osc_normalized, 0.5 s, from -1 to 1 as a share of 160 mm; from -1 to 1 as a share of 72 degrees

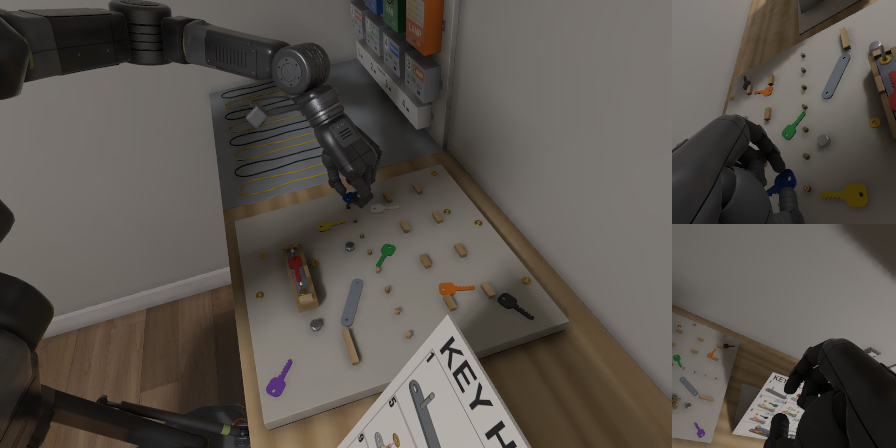R 298 46 563, 0 0 -100, 100 0 0, 11, tips 18 29 106, 17 65 108, 6 44 74, -10 40 66, -21 39 60. L 448 311 77, 0 2 -100, -64 77 2, 8, tips 18 -30 107, 18 -63 109, 7 -45 63, -10 -42 56, -22 -42 51. Base. Camera 472 -204 533, -8 71 -70, 99 -1 -12

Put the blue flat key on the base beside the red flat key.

[0.001, 0.000, 0.000, 0.000, 0.000, 0.000, 0.77, 0.000, 0.000, 0.000, 0.000, 0.000, 0.000, 0.000, 0.000, 0.000, 0.000, 0.000, 0.000, 0.000, 0.000, 0.000, -0.250, -0.482, -0.005, -0.002, -0.001, 0.443, 1.00, 0.000, 0.000, 0.000, 0.000, 0.000, 0.000, 0.000, 0.000, 0.000, 0.000, 0.000, 0.000, 0.000, 0.000, 0.000, 0.000, 0.000, 0.000]
